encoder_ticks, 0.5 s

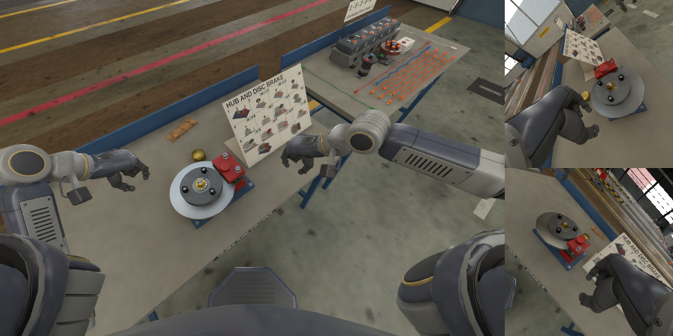R joints 60 82 -100 113 81 -48 -3, 425 -124 256, 0 0 -100, 56 83 0, 16, tips 15 25 124, 15 69 125, 6 44 74, -10 40 66, -22 39 59. L joints 90 34 -58 115 64 -100 -38, 371 321 264, 0 0 -100, -79 61 0, 16, tips 15 -25 124, 15 -69 126, 6 -44 74, -10 -40 66, -22 -39 59. Torso joints 728. Base. Head 0 57. Camera 103 -1 756, 54 0 -84, 0 -100 0
2732,2980,915,3329,2967,1506,2008,16,15,25,124,15,69,125,6,44,74,-10,40,66,-22,39,59,3069,2432,1387,3356,2782,906,1618,16,15,-25,124,15,-69,126,6,-44,74,-10,-40,66,-22,-39,59,728,0,0,2048,2049,2699

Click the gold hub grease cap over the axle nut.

2391,2917,913,3122,2908,1541,2045,16,15,25,124,15,68,125,6,44,74,-10,40,65,-21,40,59,3075,2603,1503,3190,2970,822,1475,16,15,-25,124,15,-68,126,6,-44,74,-10,-40,66,-21,-39,59,728,0,0,2048,2049,2699
